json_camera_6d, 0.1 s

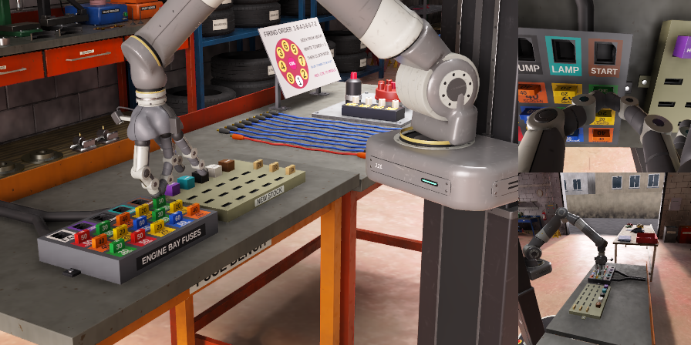R -209 27 1641, 3 95 32, 54 -29 79, 0, tips 0 -11 176, 30 112 167, 0 8 178, -30 115 165. Base. Camera 563, -2 -96 -29
{"arm": {"position": [-0.209, 0.027, 1.641], "rotation": [-0.841, -0.147, 0.520, 0.540, -0.286, 0.792], "gripper": 0.000, "thumb": [0.000, -0.011, 0.176], "index": [0.030, 0.112, 0.167], "middle": [0.000, 0.008, 0.178], "ring": [-0.030, 0.115, 0.165]}, "base": [0.000, 0.000, 0.000]}

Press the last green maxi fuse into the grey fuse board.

{"arm": {"position": [-0.208, 0.040, 1.643], "rotation": [-0.842, -0.143, 0.521, 0.539, -0.290, 0.791], "gripper": 0.000, "thumb": [0.000, 0.010, 0.165], "index": [0.030, 0.107, 0.170], "middle": [0.000, -0.024, 0.159], "ring": [-0.030, 0.114, 0.166]}, "base": [0.000, 0.000, 0.000]}
